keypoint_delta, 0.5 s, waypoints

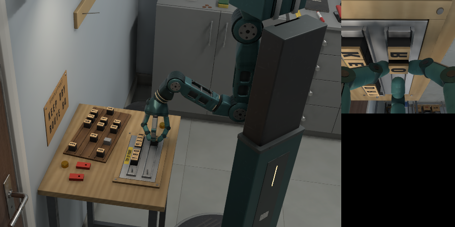R 18 1186 1483, -5 90 -44, 81 -22 -54, 19, tips 0 -21 152, 19 11 152, -9 5 148. Base. Camera 1239, 4 58 81, 100 -7 0

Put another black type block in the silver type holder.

R500507502497500503504498498t500498500i501501500m499501500 B500500500
